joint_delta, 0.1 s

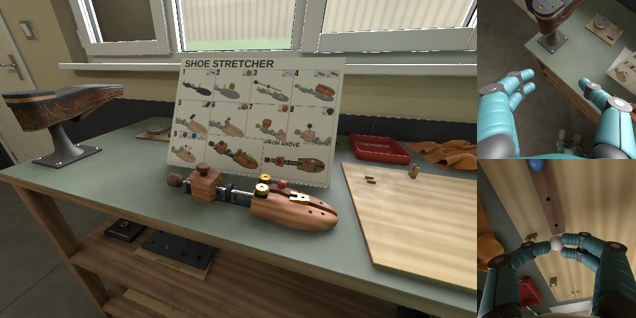R joints 92 99 -110 82 -67 59 33, 400 -592 75, 0 0 -100, -78 63 0, 13, tips 0 -17 130, 12 14 131, -12 13 131. L joints 60 87 -31 126 -117 84 -21, 507 349 259, 60 16 -79, 26 -97 0, 69, tips 0 44 145, 12 -43 147, -12 -43 147. Torso joints 460. Base. Head -7 28. Camera 197 -11 254, 88 -11 -46, -12 -99 0

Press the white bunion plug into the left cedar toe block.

R533512514584406486567487t500506497i500495498m500496498 L500500500500500500500501t500500500i500500500m500500500 B500500500 E500500
